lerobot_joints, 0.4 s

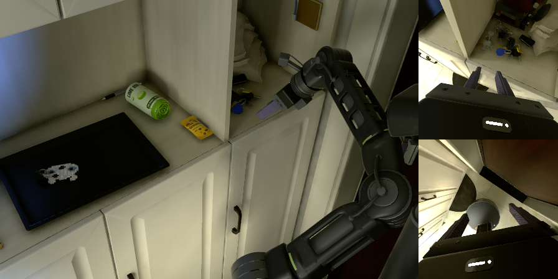R joints -90 20 -90 102 1 78 -1, 434 -200 1148, 0 0 -100, 0 -100 0, 110. L joints -79 71 -109 89 30 73 37, 543 195 1211, 32 48 -82, 84 -54 1, 40. Torso joints 588. Camera -447 264 1985, 74 7 -67, 11 -99 2
{"right_j1.pos": -89.7, "right_j2.pos": 20.5, "right_j3.pos": -90.1, "right_j4.pos": 101.7, "right_j5.pos": 0.5, "right_j6.pos": 78.0, "right_j7.pos": -0.5, "right_grip.pos": 100, "left_j1.pos": -79.2, "left_j2.pos": 70.7, "left_j3.pos": -109.0, "left_j4.pos": 89.1, "left_j5.pos": 30.3, "left_j6.pos": 72.6, "left_j7.pos": 36.9, "left_grip.pos": 36, "t1.pos": 587.9}

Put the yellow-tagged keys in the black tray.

{"right_j1.pos": -89.9, "right_j2.pos": 20.5, "right_j3.pos": -90.2, "right_j4.pos": 101.7, "right_j5.pos": 0.5, "right_j6.pos": 78.1, "right_j7.pos": -0.5, "right_grip.pos": 100, "left_j1.pos": -60.7, "left_j2.pos": 67.7, "left_j3.pos": -101.1, "left_j4.pos": 68.4, "left_j5.pos": 33.2, "left_j6.pos": 73.4, "left_j7.pos": 41.0, "left_grip.pos": 36, "t1.pos": 587.9}
